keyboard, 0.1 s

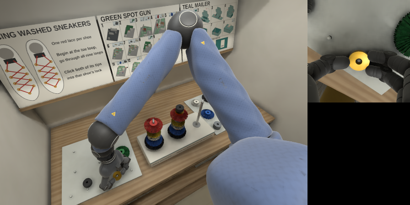R -185 728 283, 1 100 0, 50 0 86, 29, tips 0 -28 158, 15 25 160, -15 24 160. Base. Camera 1542, -2 68 73, 100 2 0

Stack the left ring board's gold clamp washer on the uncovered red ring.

> d1 r13 w1 x15
